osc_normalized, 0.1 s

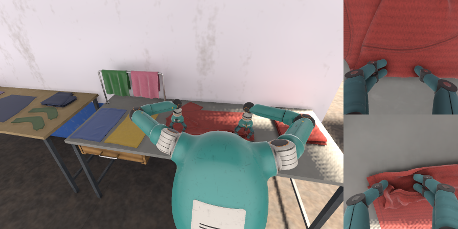R 520 -164 826, 0 0 -100, 0 100 0, 54, tips 0 -36 146, 12 35 146, -12 35 147. L 499 301 825, 0 1 -100, 0 -100 -1, 58, tips 0 38 145, 12 -37 146, -12 -37 146. Base. Camera -534 40 1683, 80 23 -55, 24 -97 -6

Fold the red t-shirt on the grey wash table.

[-0.033, -0.001, -0.004, 0.000, 0.000, 0.000, 0.14, 0.000, 0.000, 0.000, 0.000, 0.000, 0.000, 0.000, 0.000, 0.000, -0.027, 0.003, 0.000, 0.000, 0.000, 0.000, 0.07, 0.000, 0.000, 0.000, 0.000, 0.000, 0.000, 0.000, 0.000, 0.000, 0.000, 0.000, 0.000]
